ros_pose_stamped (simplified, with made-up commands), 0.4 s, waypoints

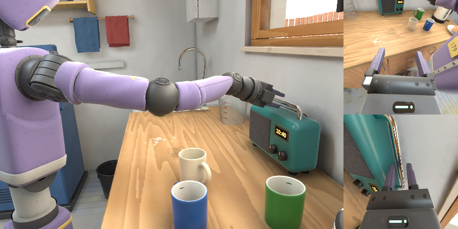R 454 -589 192, 69 -61 -38, 23 -30 92, 24. L 255 69 241, 16 -95 -26, -99 -17 2, 68. Camera -326 -670 372, 83 48 -28, 48 -87 -6
right_pose: {position: {x: 0.4543, y: -0.5895, z: 0.1923}, orientation: {x: 0.768, y: 0.312, z: 0.249, w: 0.501}}
right_gripper: {position: 0.0245}
left_pose: {position: {x: 0.2552, y: 0.0685, z: 0.2413}, orientation: {x: 0.610, y: -0.507, z: 0.460, w: 0.399}}
left_gripper: {position: 0.0680}

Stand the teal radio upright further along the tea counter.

right_pose: {position: {x: 0.4706, y: -0.6032, z: 0.1836}, orientation: {x: 0.768, y: 0.312, z: 0.248, w: 0.501}}
left_pose: {position: {x: 0.2557, y: 0.0684, z: 0.2411}, orientation: {x: 0.610, y: -0.507, z: 0.460, w: 0.399}}
